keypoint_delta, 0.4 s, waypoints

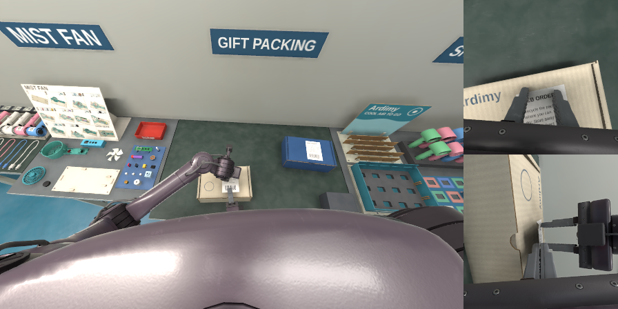R -8 676 198, -13 20 97, -3 -98 20, 0. L -10 681 293, 9 94 33, 97 0 -25, 36. Base. Head -6 60. Camera 1579, 0 87 50, 100 0 0

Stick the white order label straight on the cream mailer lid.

R500500500500516497499486503 L499505500495500501504500498 B500500500 E500500
